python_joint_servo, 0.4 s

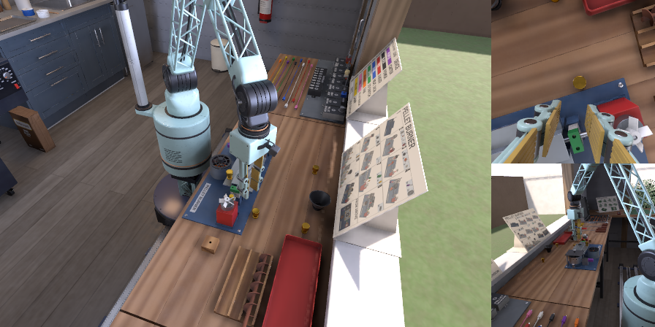R joints 135 30 101 0 49 -19, -498 -522 115, 1 1 -100, -90 44 0, 39. Torso joints 22. Base. Camera -1151 -692 823, 72 21 -66, 30 -95 3
arm.servo_j([2.361, 0.524, 1.769, -0.001, 0.863, -0.339])
arm.gripper.move(0.039)
torso.move(0.022)
base.move(0.000, 0.000, 0.000)

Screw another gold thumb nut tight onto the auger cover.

arm.servo_j([2.351, 0.595, 1.719, -0.002, 0.825, -0.714])
